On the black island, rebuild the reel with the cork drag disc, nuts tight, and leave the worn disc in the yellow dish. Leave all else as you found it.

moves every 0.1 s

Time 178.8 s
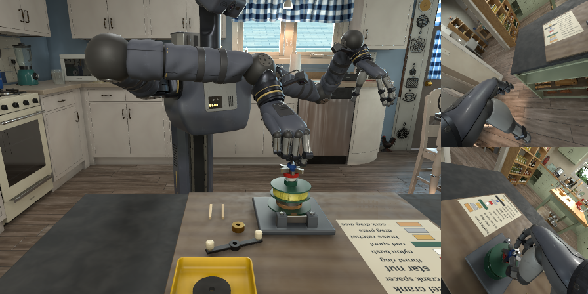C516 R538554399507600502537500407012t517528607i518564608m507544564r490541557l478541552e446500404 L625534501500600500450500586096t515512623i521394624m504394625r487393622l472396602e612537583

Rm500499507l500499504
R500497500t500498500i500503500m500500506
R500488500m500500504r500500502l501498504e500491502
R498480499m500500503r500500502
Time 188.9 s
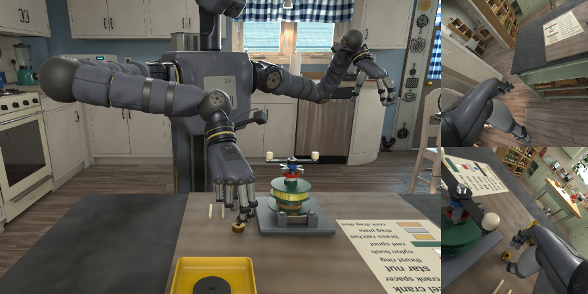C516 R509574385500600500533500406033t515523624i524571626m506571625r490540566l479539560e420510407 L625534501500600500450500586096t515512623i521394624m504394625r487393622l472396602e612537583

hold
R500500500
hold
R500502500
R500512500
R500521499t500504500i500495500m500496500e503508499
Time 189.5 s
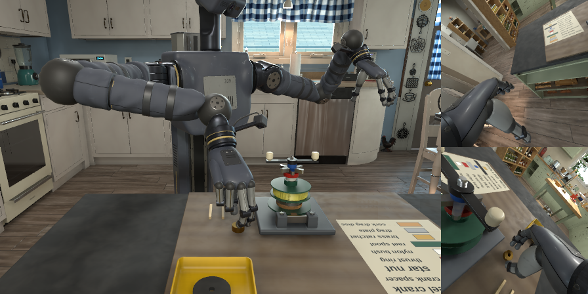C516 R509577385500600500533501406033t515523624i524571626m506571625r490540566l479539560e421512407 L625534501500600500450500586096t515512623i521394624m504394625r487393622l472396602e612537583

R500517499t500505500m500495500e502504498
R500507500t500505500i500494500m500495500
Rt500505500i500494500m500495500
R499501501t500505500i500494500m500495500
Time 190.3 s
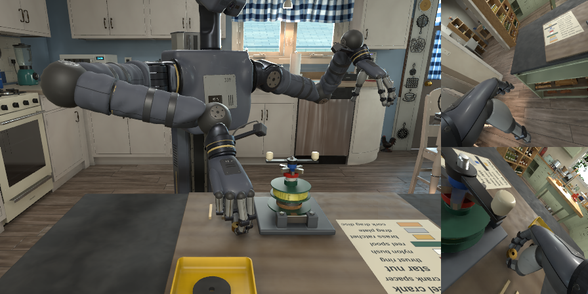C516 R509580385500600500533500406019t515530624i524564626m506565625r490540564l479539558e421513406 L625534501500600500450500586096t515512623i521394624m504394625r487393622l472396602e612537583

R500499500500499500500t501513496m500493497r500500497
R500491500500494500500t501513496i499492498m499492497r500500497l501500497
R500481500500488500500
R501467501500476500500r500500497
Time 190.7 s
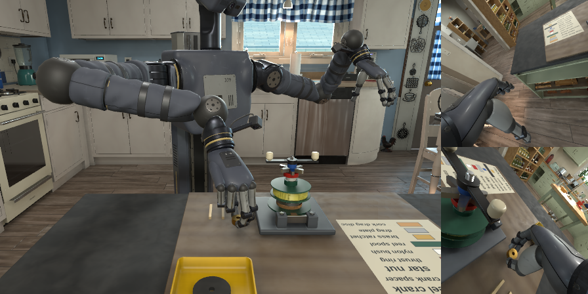C516 R509575385499600501546501411018t515530624i524563625m506564625r491540560l480539555e419511407 L625534500500600500450500586096t515512623i521394624m504394625r487393622l472396602e612537583

R503456502500465500500r500500497l500500498
R506450503500460499500
R510449505500459499500
R516451507500459500500t501514496r499501499l500501499e504484501
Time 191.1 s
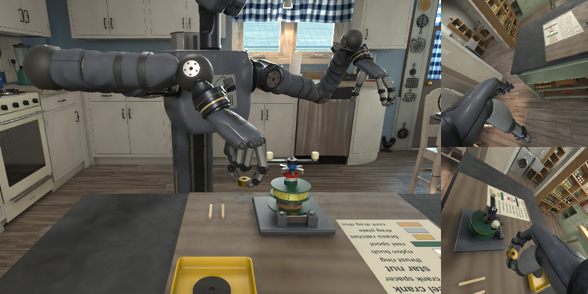C516 R512553386500600500588500452018t515530624i524562625m506564625r491540558l479539553e411505411 L625534501500600500450500586096t515512623i521394624m504394625r487393622l472396602e612537583

R523455511500459500500
R531463516500459500500
R537473519500459500500r500501499l500501499
R541489521500459500500
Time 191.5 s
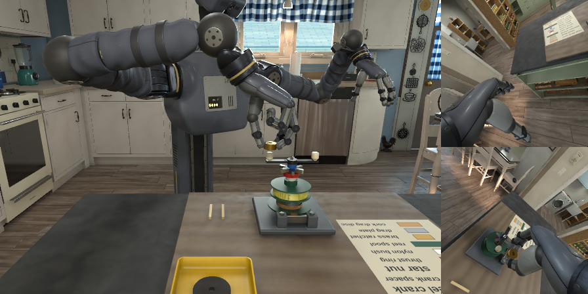C516 R527539393500600500599500512018t515530624i524562625m506564625r490541557l478541552e424501407 L625534501500600500450500586096t515512623i521394624m504394625r487393622l472396602e612537583

R540503521500459500500e555509488
R528511515500459500500r500501499l500501499e550512492
R514511507500462499500e539512496
R505508503500477499500
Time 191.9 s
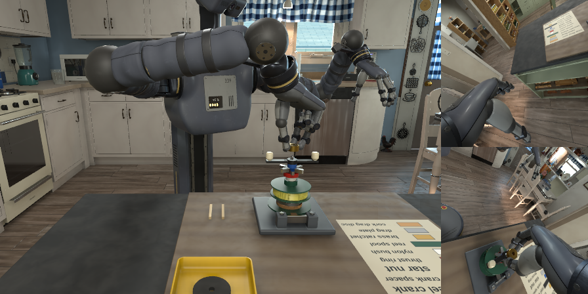C516 R537543399500600500577500564018t515530624i524562625m506564625r490542556l478542551e445506403 L625534500500600500450500586096t515512623i521394624m504394625r487393622l472396602e612537583

R502504501500492500500
hold
hold
hold
R499503500
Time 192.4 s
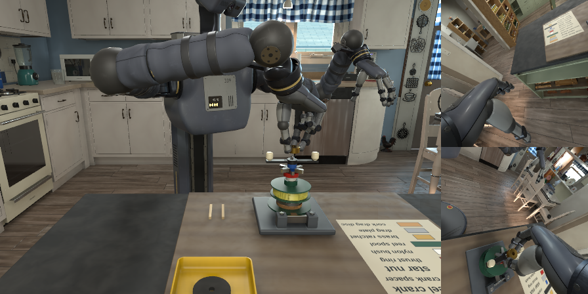C516 R538544399500600500575500566018t515530624i524562625m506564625r490542556l478542551e448507403 L625534501500600500450500586096t515512623i521394624m504394625r487393622l472396602e612537583

R498506501
R499506501
R500505500500504500500
R500503500500522500500
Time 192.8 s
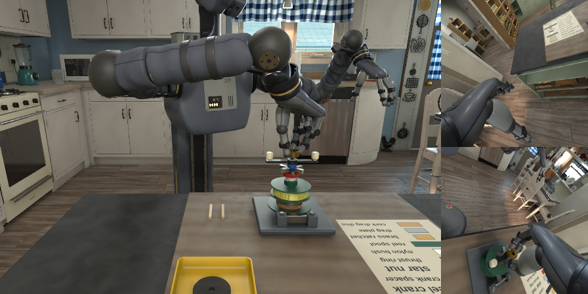C516 R537546399500600500576500564018t515530624i524562625m506564625r490542556l478542551e447508403 L625534501500600500450500586096t515512623i521394624m504394625r487393622l472396602e612537583

R500501501499542500500e468485503
R500499501499547499500t500514496r499501500e469474506
R500500500500543499500
R500500500501541499500e488473508
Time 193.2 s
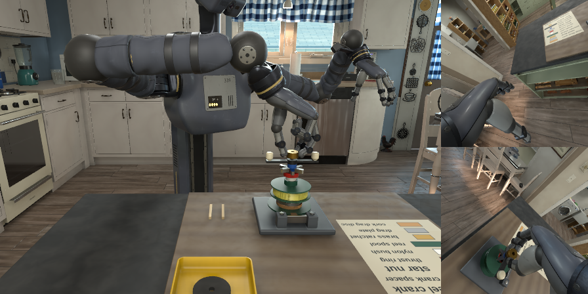C516 R538546400500600500600500507018t514530624i524562625m506564625r490543556l478542551e435500405 L625534501500600500450500586096t515512623i521394624m504394625r487393622l472396602e612537583

R500500500500541500500
R501500500500540500500
R501500500500541500500e514473507
R501500500500543500500e522471508
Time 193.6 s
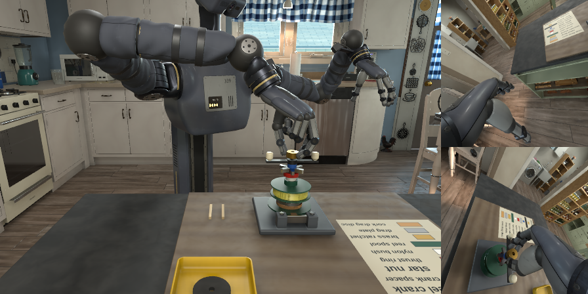C516 R538546400500600500586500448018t514530624i524562625m506564625r490543556l478542551e437488408 L625534501500600500450500586096t515512623i521394624m504394625r487393622l472396602e612537583

R501500500500546500500
R501500500500550500500e539479509
R501500499500554500500
R501500499500558500500e554487513
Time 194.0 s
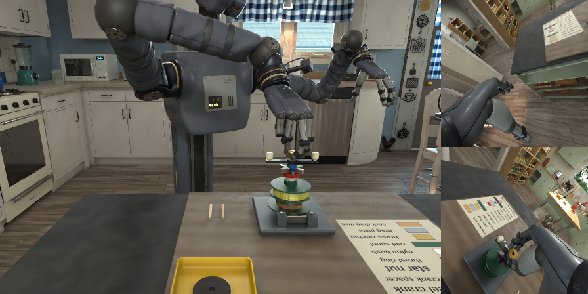C516 R538546400500600500528500404018t514530624i524562625m506564625r490543556l478542551e453478412 L625534501500600500450500586096t515512623i521394624m504394625r487393622l472396602e612537583

R501500499500559500500
R500500499500559500500e551501514
R500500499500558500500
R500500499500558500500
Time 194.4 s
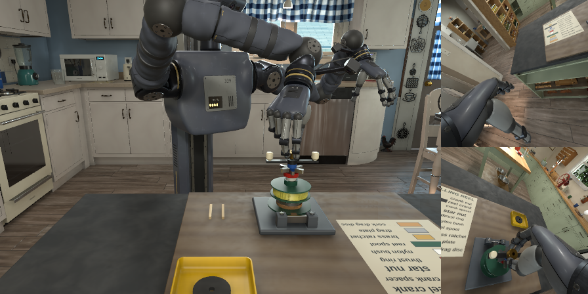C516 R538546399500600500443500418018t514530624i524562625m506564625r490543556l478542551e475479418 L625534501500600500450500586096t515512623i521394624m504394625r487393622l472396602e612537583

R500500499500558500500e537516510
R499500500501546500500t502507498i499497499m500496499e527509510
R499499501500524500500t501500500i500500501m500499500
R499499502500495500500t500498500i500501500m500501500
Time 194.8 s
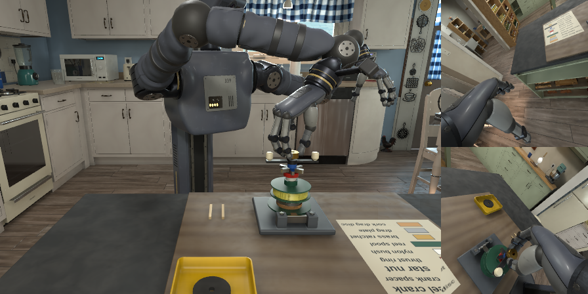C516 R538546399500600500405500469020t514529624i524563626m506565625r490543556l478542551e486483421 L625534500500600500450500586096t515512623i521394624m504394625r487393622l472396602e612537583

R499499501500465500500t500497500i500502500m500503500
R500499501500447499500t499497500i500503499m500504500e469481493
R500499501500442499500t500496500i500506500m500504500r500499502l500499501
R499500500500441500500i500505500r501497503l500500503e456488489
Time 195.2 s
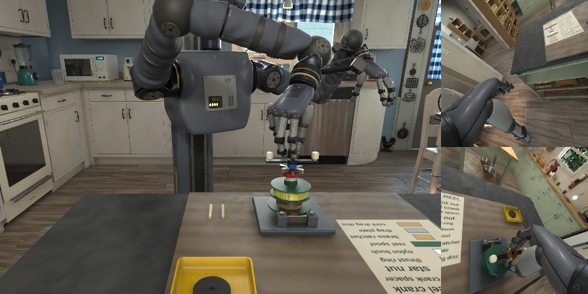C516 R538546399500600500445500416027t514526624i524567625m506569625r490542556l478542551e474477418 L625534501500600500450500586096t515512623i521394624m504394625r487393622l472396602e612537583

R499500500500441500500t501498500r500498506l500499503
R499500500500441500500t501499500m501501500r500499504l501498506e447501487
R499499500500442500500r500500503
R499499500500444500500r500500502l500500503
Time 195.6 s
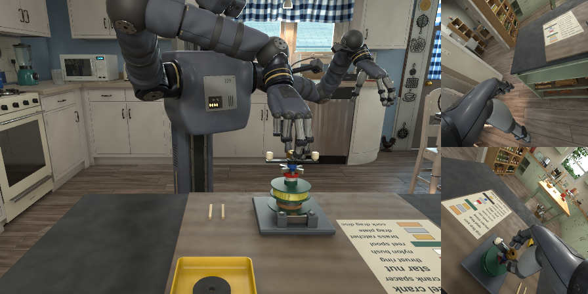C516 R538546400499600500531500405032t515524624i524570626m506570625r490540562l478539557e452477413 L625534501500600500450500586096t515512623i521394624m504394625r487393622l472396602e612537583

R499500500500449500500r500500502l500500502e455519490
R499501499501453499500r500500502
R499501498501457499500r500500502
R499500498501460500500r500500502e482521493
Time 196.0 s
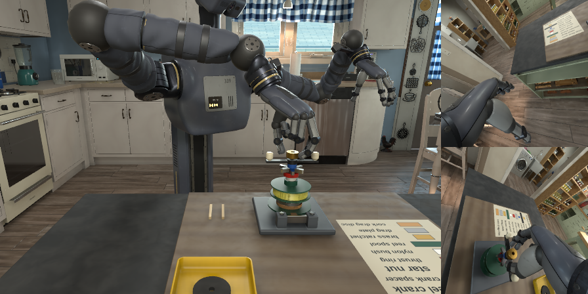C516 R538546400500600500587500450032t515524624i524570626m507571625r490540564l478539559e436486409 L625534501500600500450500586096t515512623i521394624m504394625r487393622l472396602e612537583

R500500498500461500500e491526492
R501500499500460500500r500500501e498543488
R500501499500459500500e506554487
R499501498500456500500t500504500i500494500m500495500e519555489
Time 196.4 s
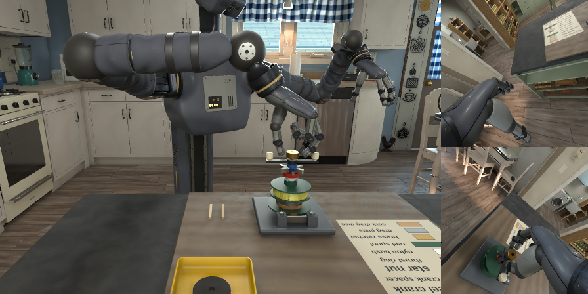C516 R538546400500600499600500508032t515524624i524570626m507571625r490540566l478539559e436503404 L625534501500600500450500586096t515512623i521394624m504394625r487393622l472396602e612537583

R499501498500450500500e533542493
R500500500501451500500t500504500i500494500m500495500
R501499501500470500500t500504501i499498500m500495500
R500499500500490500500t500503501m500495500
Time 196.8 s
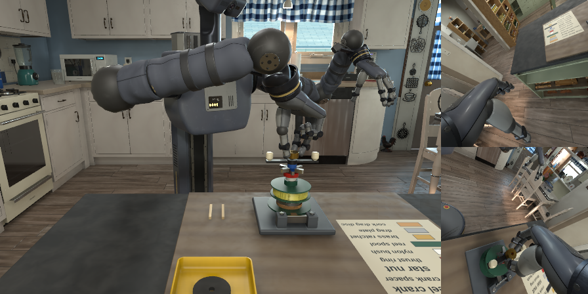C516 R538546399500600500576500565022t515528624i524564626m507565625r490540566l478539559e448515402 L625534500500600500450500586096t515512623i521394624m504394625r487393622l472396602e612537583

Rt500499500m500494500
R499500500t500504499i500496499m500498499
R500501500499505500500t501509497i500493498m499495497r500500498l501500499
R500501500499526500500t501515495i499491497m499493496r500500497l501500497
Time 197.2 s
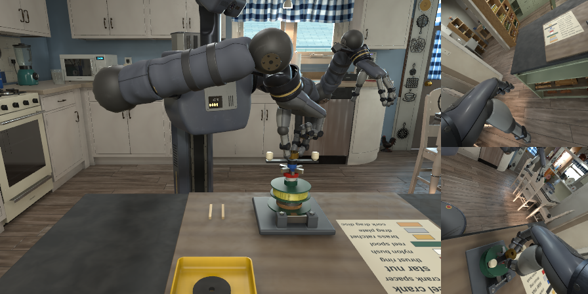C516 R538546399500600500577500564020t515529625i524563625m506563626r490540565l478539559e448515402 L625534501500600500450500586096t515512623i521394624m504394625r487393622l472396602e612537583

R499500500499545500500t501511497i499495499m500495498e463485502
R499499500500549500500m500496499r500500497
R499499500500546499500i499494499r500500497l501501498
R500500501500544499500t502512497i499492497m500493497l501501498
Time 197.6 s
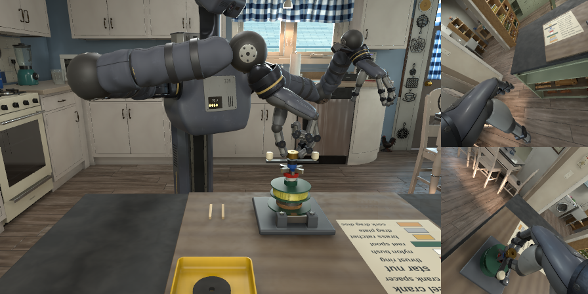C516 R538546399500600500600500501019t514530624i524563626m506563626r490540562l479540556e435508404 L625534501500600500450500586096t515512623i521394624m504394625r487393622l472396602e612537583

R500500501500543500500t502513496r500500497l500500498e497478503
R500500501500543500500l500500498e507474503
R500500501500545500500r500501497l500500498
R501499501500549500500t503513496l500501498e527480502
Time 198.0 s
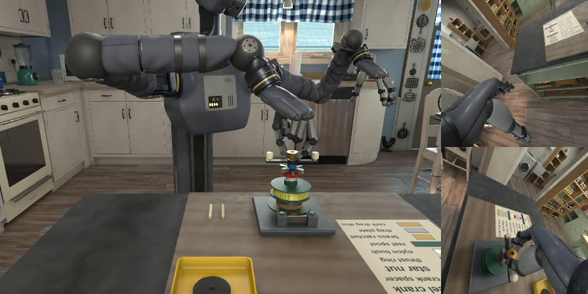C516 R538546399500600500580500440018t514530624i524563625m507563625r490540559l479540553e437499405 L625534501500600500450500586096t515512623i521394624m504394625r487393622l472396602e612537583

R501500501500552500500
R501500500500555501500e547483505
R501499500500558501500r500501499l500501499
R501499501500559501500e556486512
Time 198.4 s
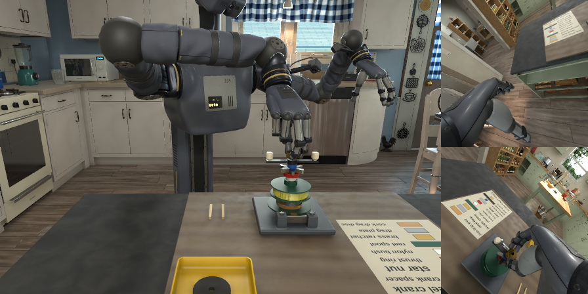C516 R538546399501600500511500401018t514530624i524562625m507563625r490541557l478541552e456492407 L625534501500600500450500586096t515512623i521394624m504394625r487393622l472396602e612537583

R501500501500559501500e555472522
R501500500500559501500t504514496i498493498r499501499e552471527
R501499500500559501500e548483526
R501500500501559501500e543493524
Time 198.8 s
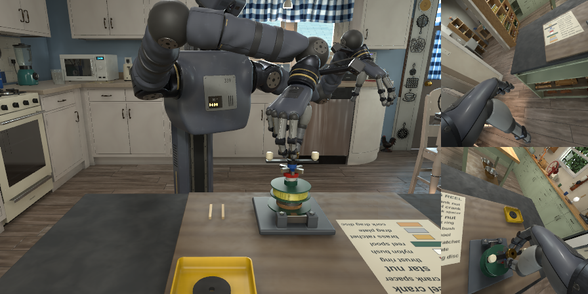C516 R538547399500600499430500429018t514530624i524562625m507563625r490542556l478542551e477483416 L625534501500600500450500586096t515512623i521394624m504394625r487393622l472396602e612537583

R501499500501551500500t502509498i499495499m500496499e534500518
R501499500500530500500t500502500i500499500m500499500
R501499500500502500500t500499500i500501500m500501500
R501500500501471500500t501497500i500503500m500502500
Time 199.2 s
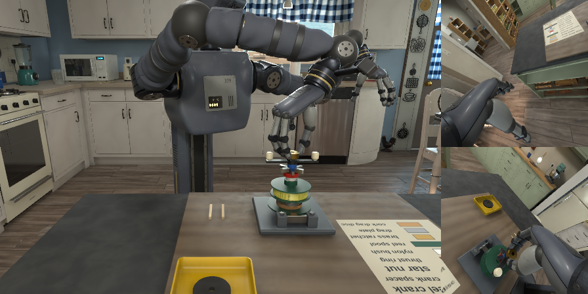C516 R538546399500600499406500465020t513528624i524563625m506564626r490542556l478542551e485483421 L625534501500600500450500586096t515512623i521394624m504394625r487393622l472396602e612537583

R500500501501450500500t501496500i500504500m500503500e473483494
R500499501501442500500t501495500i500505500m500505499r500499502l500499501
R499499501500441500500t501497500i500504500l500500503e458486490
R499500501500441500500i500503500m500503500r500499506l500499504
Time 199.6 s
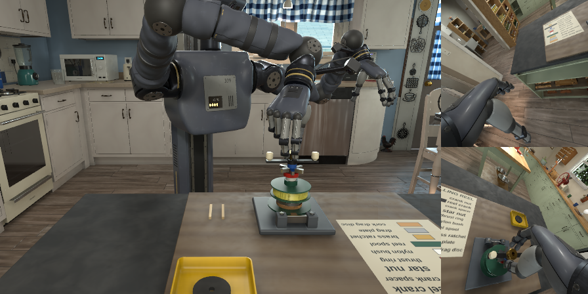C516 R538546399500600500461500408030t514524624i524568625m507569625r490541557l478541552e470476417 L625534501500600500450500586096t515512623i521394624m504394625r487393622l472396602e612537583

R499500501500441500500r500499504l501497504e449500487
R499500501500442500500l501498505
R499500501500444500500r500500502
R499500500500448500500r500500502e455518490
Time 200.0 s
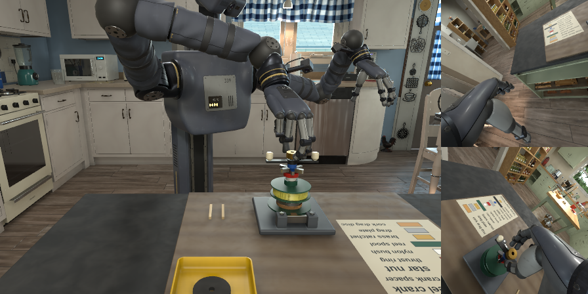C516 R538546400500600500547500412032t515524624i524570625m507570625r490540562l478539558e448479411 L625534501500600500450500586096t515512623i521394624m504394625r487393622l472396602e612537583

R499500499501452500500r500500502l500500502
R499501499501456500500r500500502
R500501498501459499500r500500502
R500501498500461500500r500500502l501500500
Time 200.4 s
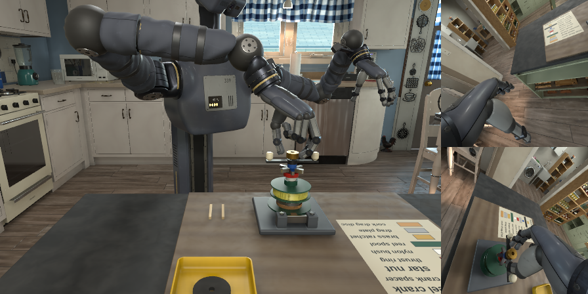C516 R538546400500600500592500461032t515523624i524570625m507570625r490540565l478539560e435489408 L625534501500600500450500586096t515512623i521394624m504394625r487393622l472396602e612537583

R500500499500460500500e497539489
R500500500500459500500e506552487
R499501498500457500500t500503500i500496500m500496500e517554489
R499501498500452500500t500504500i500495500m500495500e529543493
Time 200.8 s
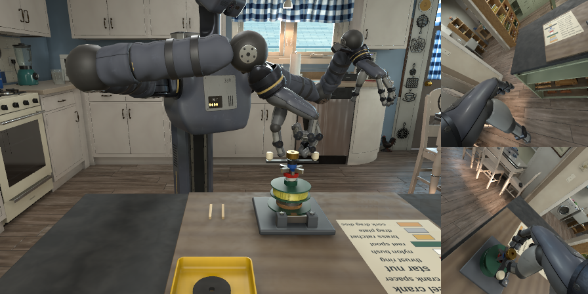C516 R538546399500600500598500522031t515524624i524569625m507570625r490540566l479539559e437508403 L625534501500600500450500586096t515512623i521394624m504394625r487393622l472396602e612537583

R500501500500449500500t500504500i500495500m500495500
R501500501500465500500t500504500i500495500m500495500
R501499501500486500500t500503500i499500500m499500500
Rt500501500i499499500m500499500
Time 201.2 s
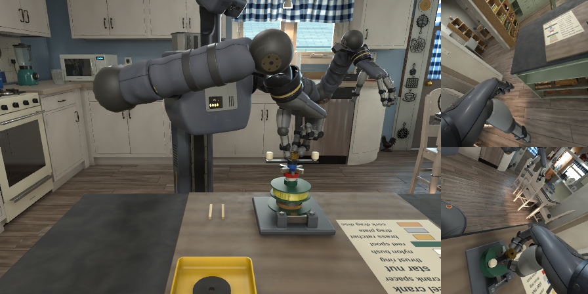C516 R538546399500600500575500566022t515527624i524565626m506564626r490540566l479539559e449515403 L625534501500600500450500586096t515512623i521394624m504394625r487393622l472396602e612537583

Rt501506499i499496499m500497499r500500499l500500499
R500500500500503500500t501511497i499493498m500494498r500500497l500500497
R500500500500522500500t501513496i499493498m500493497l501500497
R499500500499543500500t501514496i499492498m500492497r500500497e466489501
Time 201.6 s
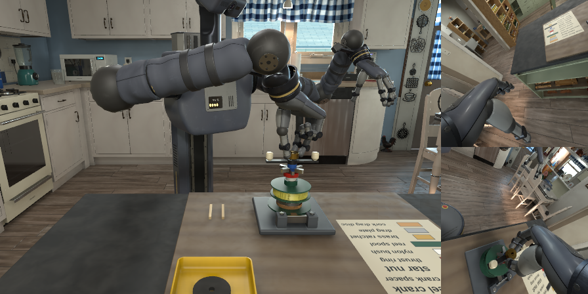C516 R538547399500600500583500556020t515529624i523563625m506563625r490540563l479539557e445515402 L625534500500600500450500586096t515512623i521394624m504394625r487393622l472396602e612537583

R499499500499549500500m500493498r500500497l501501498
R499499500500546499500l500500498e475479504
R500500500500544499500t502513497m499492497r500500497l500500498
R500500500500543500500l500500498
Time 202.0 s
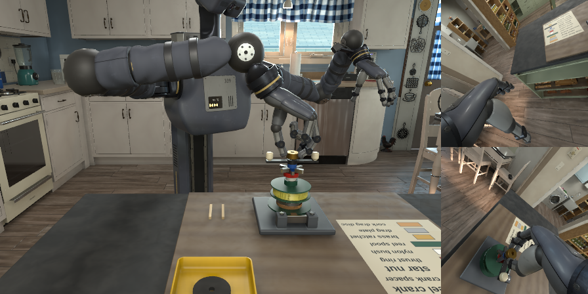C516 R538547399500600500599500489019t514529624i524563625m507563625r490540560l479540555e434506404 L625534501500600500450500586096t515512623i521394624m504394625r487393622l472396602e612537583

R500500501500543500500t503513496r500501497l500501498e506477503
R500500501500545500500
R500500500500548500500r500501498l500501498
R501500500501551500500e535482502
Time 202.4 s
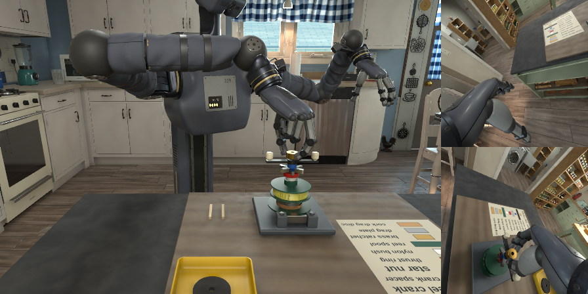C516 R538547399500600500570500429019t514529624i524563626m506563625r490541558l478541552e440498405 L625534501500600500450500586096t515512623i521394624m504394625r487393622l472396602e612537583

R501500500500555500500
R501500500500558500500r500501499l500501499
R501500501500559500500e554488511
R501500501501559501500e555473521
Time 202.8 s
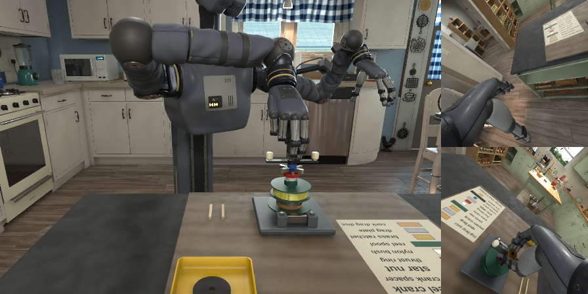C516 R538547399501600500493500400019t514529624i523562625m506563625r490542556l478542551e460492407 L625534500500600500450500586096t515512623i521394624m504394625r487393622l472396602e612537583

R501500501501559501500r499502499e553469527
R500500500500559501500e549480526
R500500500501559501500e544491524
R501500500501554500500t503510498i499496499m500496499e536501518
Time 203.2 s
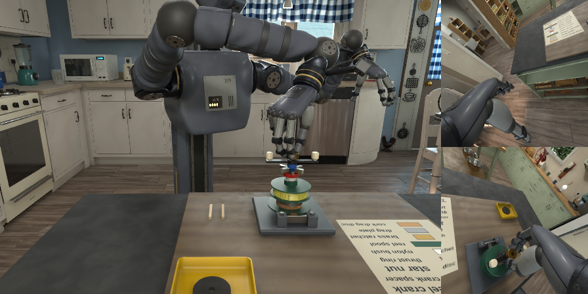C516 R538547399500600500418500443019t514529624i523562625m506563625r490543556l478542551e481483418 L625534501500600500450500586096t515512623i521394624m504394625r487393622l472396602e612537583

R501499500500534500500t501503500i500499500m500499500r500499500
R501500501500508500500t500499500i500501500m500501500
R500500501501476500500t500497500i500502500m500501500
R500500501501452499500t500496500i500503500m500503500e473481495
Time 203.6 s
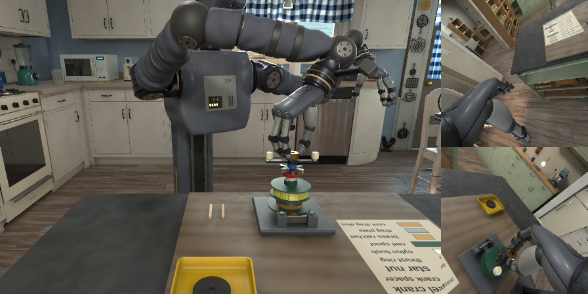C516 R538547399499600500411499455022t514528624i524565626m506565626r490542556l478542551e484483420 L625534500500600500450500586096t515512623i521394624m504394625r487393622l472396602e612537583

R500500501500443499500t500495500i500505500m500505500
R499499501500441500500t501497500i500505500m500505499r500500503l500499501
R499500500500441500500r500499504l501498505e453492488
R499500500500442500500r500498507l501498504
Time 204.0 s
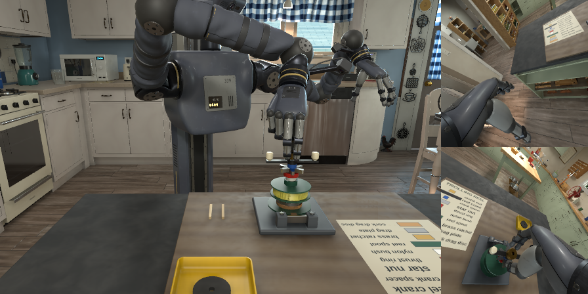C516 R538547399500600500479500402032t514524624i524570626m506570625r490542558l478541552e466476416 L625534501500600500450500586096t515512623i521394624m504394625r487393622l472396602e612537583

R499500501500442500500r500500504l501499506e446505487
R499500500500442500500r500500504
R499500500500447500500r500500502l500499504
R499500499501451500500r500500502l500500502e461519492
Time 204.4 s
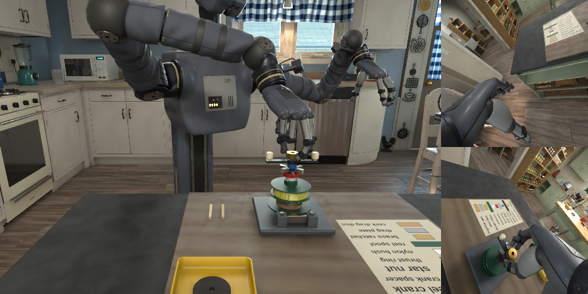C516 R538546400499600499560500420032t515523624i524570626m506571625r490541564l478539558e444481410 L625534501500600500450500586096t515512623i521394624m504394625r487393622l472396602e612537583

R499500498501455500500r500500502
R500500498501459499500l501500500
R500501499501461499500r500499501
R500500499500460500500e493532491
